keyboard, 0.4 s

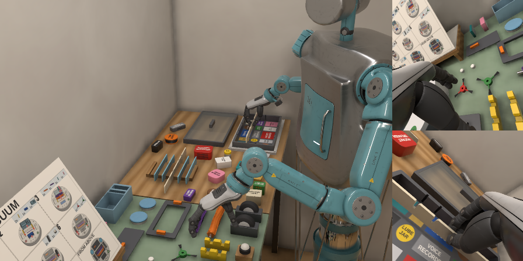R 222 831 1812, -8 100 3, -95 -9 29, 0, tips 15 39 124, 24 53 126, 6 54 125. L 26 762 992, 0 100 0, 98 0 21, 96, tips 15 12 123, 21 -106 124, 4 -106 125. Base. Camera 1668, -1 43 90, 100 3 0

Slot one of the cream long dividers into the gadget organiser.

R> f14
